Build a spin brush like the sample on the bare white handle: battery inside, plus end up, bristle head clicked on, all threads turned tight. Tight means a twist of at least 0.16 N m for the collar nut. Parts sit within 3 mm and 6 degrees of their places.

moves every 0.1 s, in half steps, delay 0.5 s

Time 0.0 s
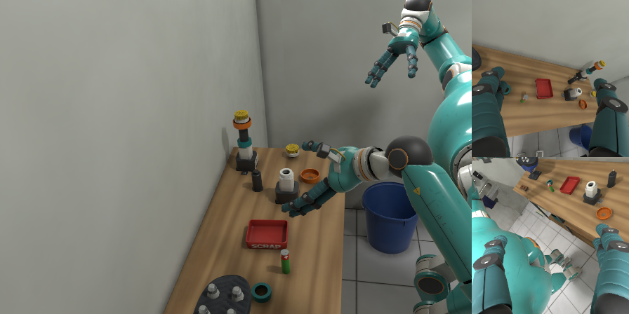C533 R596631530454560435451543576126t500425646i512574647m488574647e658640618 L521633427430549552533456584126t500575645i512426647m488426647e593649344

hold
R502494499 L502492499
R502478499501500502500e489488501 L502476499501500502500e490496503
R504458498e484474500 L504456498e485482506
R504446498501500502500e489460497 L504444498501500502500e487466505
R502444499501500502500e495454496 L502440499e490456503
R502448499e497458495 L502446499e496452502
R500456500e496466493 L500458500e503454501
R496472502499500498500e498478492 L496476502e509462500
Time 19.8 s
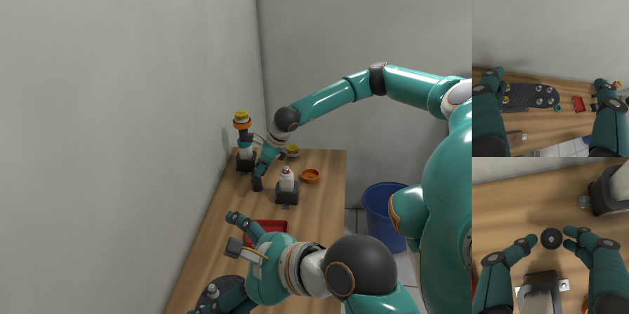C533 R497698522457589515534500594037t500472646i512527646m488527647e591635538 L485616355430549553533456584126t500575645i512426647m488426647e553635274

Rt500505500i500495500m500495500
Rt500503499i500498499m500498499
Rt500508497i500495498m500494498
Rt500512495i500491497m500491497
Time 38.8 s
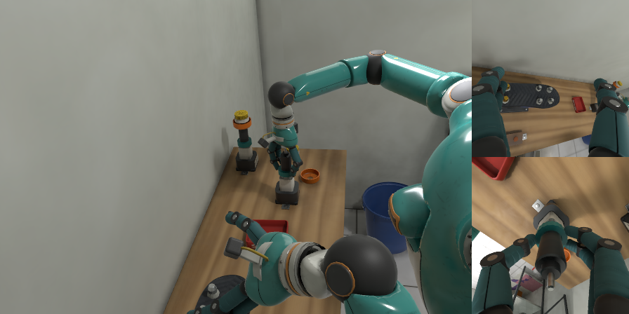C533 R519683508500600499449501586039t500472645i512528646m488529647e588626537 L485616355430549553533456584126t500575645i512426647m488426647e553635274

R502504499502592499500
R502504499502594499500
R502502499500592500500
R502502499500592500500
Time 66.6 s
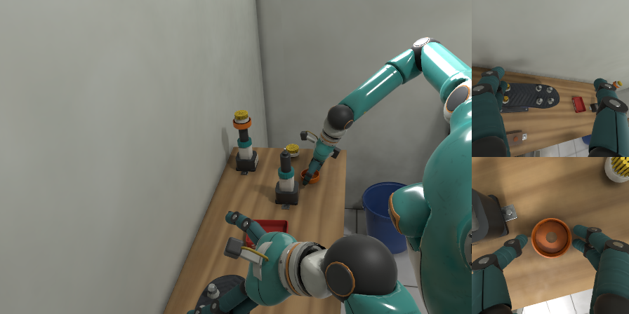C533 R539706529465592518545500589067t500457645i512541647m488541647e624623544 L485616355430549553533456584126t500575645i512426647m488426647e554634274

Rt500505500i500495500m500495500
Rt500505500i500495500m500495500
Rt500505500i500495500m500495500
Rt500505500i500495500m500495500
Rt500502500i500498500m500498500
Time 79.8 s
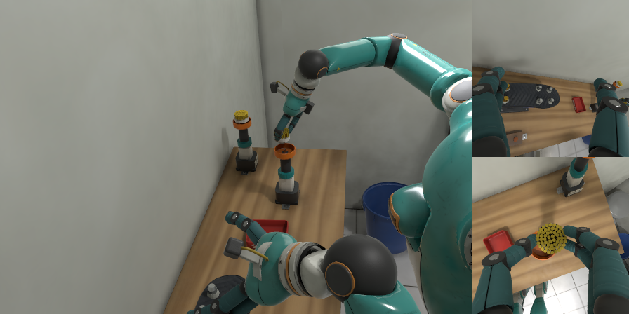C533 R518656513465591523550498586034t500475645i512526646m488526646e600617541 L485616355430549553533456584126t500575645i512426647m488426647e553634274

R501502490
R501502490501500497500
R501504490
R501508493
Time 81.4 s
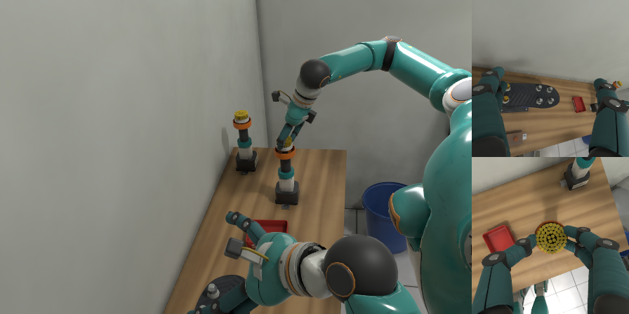C533 R519660508466591523550496586034t500475645i512526646m488526646e597618540 L485616355430549553533456584126t500575645i512426647m488426647e553635274

R498500501499500498500 L498500501
R498500501
hold
hold
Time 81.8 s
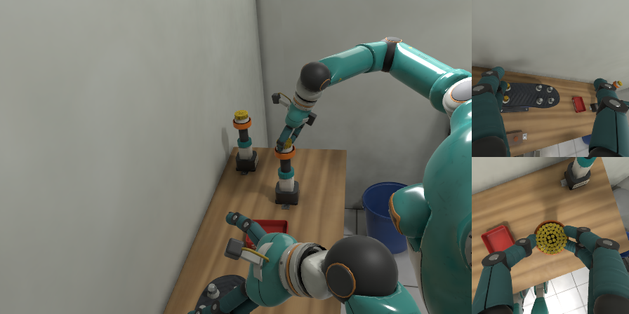C533 R519661508466591524551497586034t500475645i512526646m488525646e597619540 L485616355430549553533456584126t500575645i512426647m488426647e553635274

hold
hold
R501502502t500519493i500484495m500484495
R501500502t500506498i500495499m500495499
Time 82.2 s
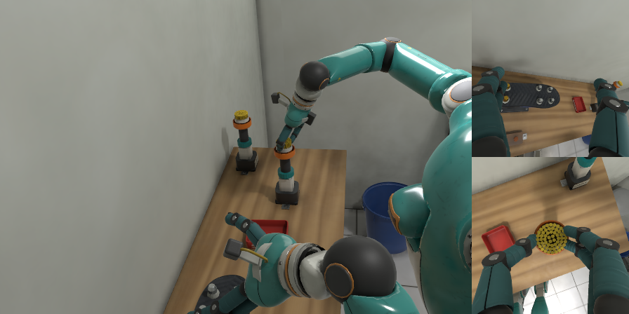C533 R519661508466591523550497586034t500475645i512526646m488526646e596619540 L484616355430549553533456584126t500575645i512426647m488426647e553635274

Rt500499500i500501500m500501500
R500496500t500498500i500502500m500502500
R502480499t500497500i500503500m500503500
R504462498t500496500i500504500m500504500
R519442489t500487500i500513500m500513500
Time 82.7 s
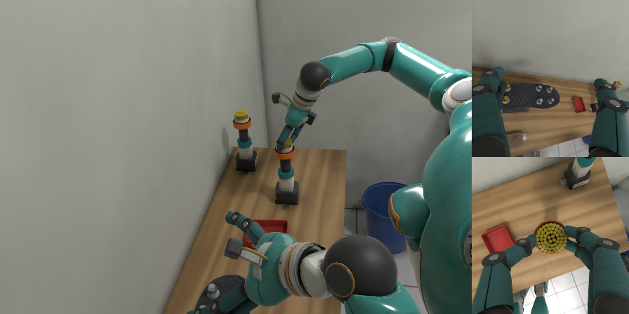C533 R519661508466591523550497586034t500475645i512526646m488526646e597619540 L485616355430549553533456584126t500575645i512426647m488426647e553635274

R536432482t500486500i500514500m500514500 L500502500
R549428477i500511500
R555434476499500498500t500494500
R550450479
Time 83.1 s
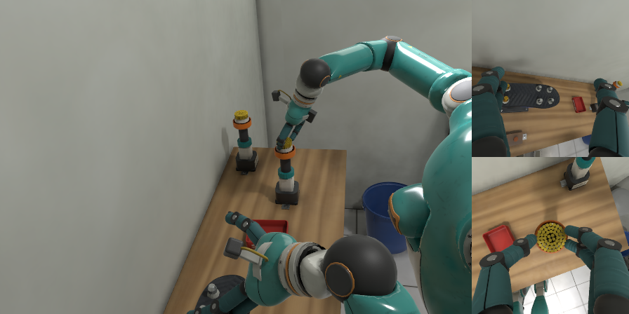C533 R519658508466591523550497586040t500471645i512529647m488528646e597618540 L485616355430549553533456584126t500575645i512426647m488426647e553635274

R537470484
R522490490
R511502494
hold
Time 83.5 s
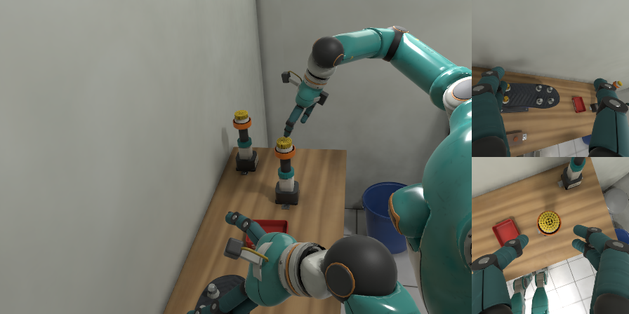C533 R528644504466591523550497586067t500458645i512542647m488542646e599611540 L485616355430549553533456584126t500575645i512426647m488426647e553635274

hold
hold
hold
hold
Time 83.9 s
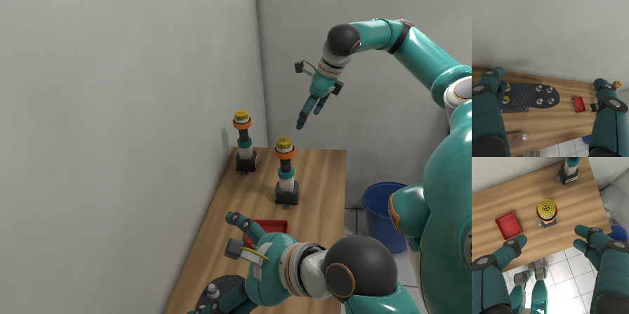C533 R535638501466591523550497586070t500456645i512543647m488543646e602607540 L485616355430549553533456584126t500575645i512426647m488426647e553635274

hold
hold
hold
hold
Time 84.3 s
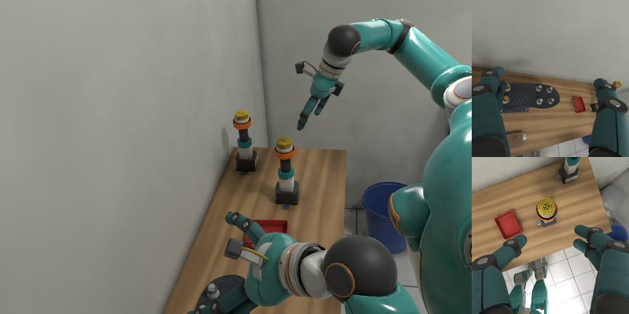C533 R535639501467591523550496586070t500456645i512543647m488543646e602607540 L485616355430549553533456584126t500575645i512426647m488426647e553635274

hold
hold
hold
hold
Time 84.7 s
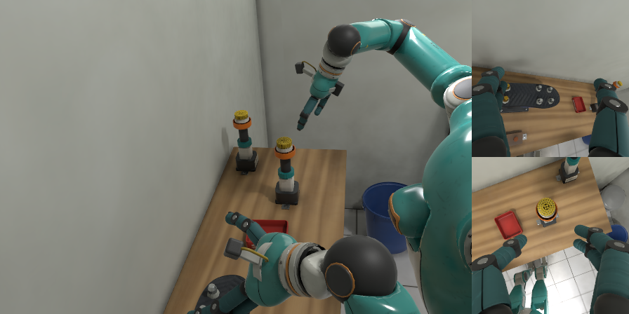C533 R535639501467591523550496586070t500456645i512543647m488543646e602607540 L485616355430549553533456584126t500575645i512426647m488426647e553635274

done
